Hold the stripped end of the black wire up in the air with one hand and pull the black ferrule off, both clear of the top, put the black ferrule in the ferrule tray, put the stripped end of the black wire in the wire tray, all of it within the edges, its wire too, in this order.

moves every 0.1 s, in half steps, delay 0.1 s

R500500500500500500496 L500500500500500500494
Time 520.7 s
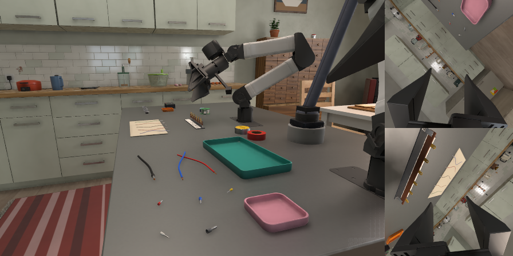C514 R498523478417549473489439422075 L537512306408539509520564426075

R499502486503494501500 L490502508506498498500
R496504463508482503496 L478502522510496494493
R493510438514470507500 L463504536520494490500
R488516416517460510497 L448506549526490485494
R485520398520452512500 L438506555532488483500
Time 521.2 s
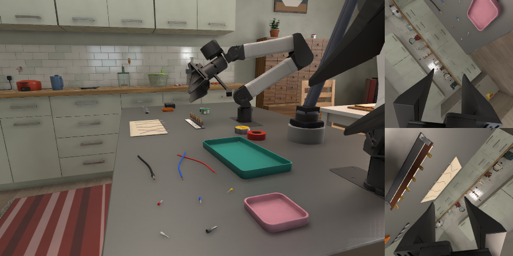C514 R497524470419548465501443418064 L532512311410543510525570433058

R482520391522446513496 L430504558534488482494
R480518390524446512500 L430504556534486482500
R479514392524444512496 L429506559534486482494
R479512392523446515500 L429506559535486484500
R481516393522446513496 L428508561535486484494
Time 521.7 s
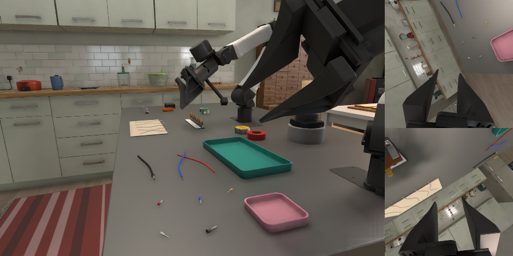C514 R493528445434549443542460418056 L517514325416553515542580457046

R484520390524446512500 L430508562534486482500
R485520387524444512497 L434508561533488480500
R489518390524446512500 L442506553530488484500
R487516393524446512496 L448504547526490485500
R488518395523446510500 L458504536522492489500
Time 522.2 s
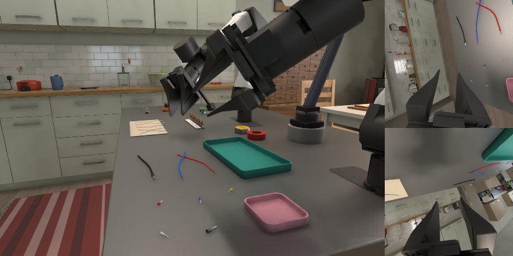C514 R489532419457555428577480439045 L502516338422559522556581483040

R488522395523444510496 L468504528518494491500
R489524397523446510500 L480504519510496494500
R490524394524446512496
R489522392524446512500 L494500502502498499500
R488522395524446512497
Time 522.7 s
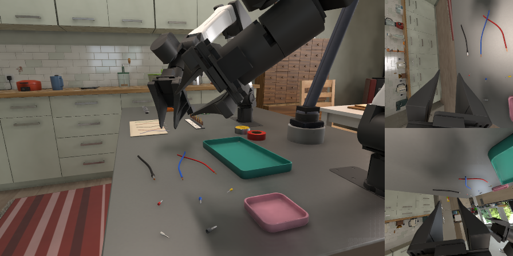C514 R485536394483565426597498476037 L496517343425561526562578493040

R486520396523446510500 L499498498
R484518401523448510496
R489516412523454508500
R493518423520460507500
R496516441516468507500
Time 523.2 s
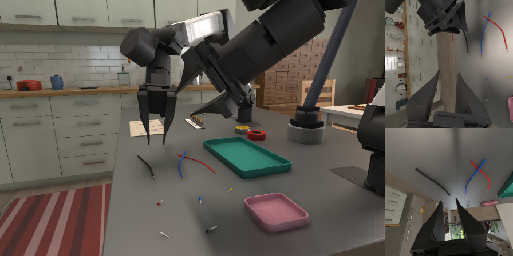C514 R481539370505577436598508517030 L496517343425561526562579493040

R499516460512478504500
R502512478509486501500
R503512490508492499500
hold
hold
